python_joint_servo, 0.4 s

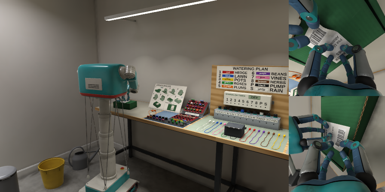R joints 57 -6 -80 81 9 -99 -47, 408 93 955, 70 -8 -71, -53 61 -59, 26, tips 0 -20 123, 19 0 123, 0 20 123, -19 0 123. L joints 63 21 -66 72 -115 84 145, 490 73 935, 1 -1 -100, 9 100 -1, 28, tips 0 20 123, 20 0 123, 0 -21 123, -20 0 123. Torso joints 585. Base. Camera -1503 -1261 1454, 86 47 -20, 48 -88 -2
right.servo_j([0.999, -0.112, -1.398, 1.417, 0.164, -1.722, -0.818])
right.gripper.move(0.026)
right.move_thumb(0.000, -0.020, 0.123)
right.move_index(0.019, 0.000, 0.123)
right.move_middle(0.000, 0.020, 0.123)
right.move_ring(-0.019, 0.000, 0.123)
left.servo_j([1.102, 0.359, -1.157, 1.252, -1.999, 1.471, 2.524])
left.gripper.move(0.028)
left.move_thumb(0.000, 0.020, 0.123)
left.move_index(0.020, 0.000, 0.123)
left.move_middle(0.000, -0.021, 0.123)
left.move_ring(-0.020, 0.000, 0.123)
torso.move(0.585)
base.move(0.000, 0.000, 0.000)

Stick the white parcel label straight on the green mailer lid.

right.servo_j([0.995, -0.116, -1.402, 1.442, 0.162, -1.751, -0.811])
right.move_thumb(0.000, -0.019, 0.123)
right.move_index(0.020, 0.000, 0.123)
left.servo_j([1.092, 0.353, -1.161, 1.230, -1.996, 1.457, 2.508])
left.gripper.move(0.031)
left.move_thumb(0.000, 0.024, 0.125)
left.move_index(0.020, 0.000, 0.124)
left.move_middle(0.000, -0.020, 0.123)
left.move_ring(-0.029, 0.000, 0.126)
